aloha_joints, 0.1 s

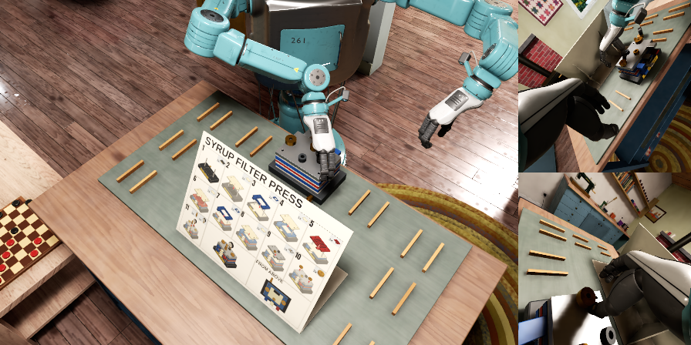R joints 120 17 -115 99 50 -67 98, 623 -48 132, 22 -1 -98, 98 -2 22, 54, tips 13 11 125, 24 80 126, 7 80 126. L joints 104 42 -74 71 107 -76 -37, 620 219 210, 0 0 -100, -41 91 0, 34, tips 15 -22 124, 21 -71 125, 4 -71 125. Torso joints 202. Base. Camera 1297 -248 1012, -61 3 -79, 10 99 -3
[1.814, 0.739, -1.295, 1.247, 1.872, -1.326, -0.639, 0.35, 0.015, -0.022, 0.124, 0.021, -0.071, 0.125, 0.004, -0.071, 0.125, 2.095, 0.302, -2.007, 1.730, 0.873, -1.163, 1.717, 0.56, 0.013, 0.011, 0.125, 0.024, 0.080, 0.126, 0.007, 0.080, 0.126, 0.202, 0.000, 0.000, 0.000]

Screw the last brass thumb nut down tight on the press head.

[1.814, 0.740, -1.295, 1.247, 1.872, -1.326, -0.639, 0.35, 0.015, -0.022, 0.124, 0.021, -0.071, 0.125, 0.004, -0.071, 0.125, 2.114, 0.310, -1.992, 1.734, 0.896, -1.160, 1.689, 0.42, 0.016, 0.023, 0.124, 0.023, 0.073, 0.125, 0.007, 0.074, 0.124, 0.202, 0.000, 0.000, -0.001]
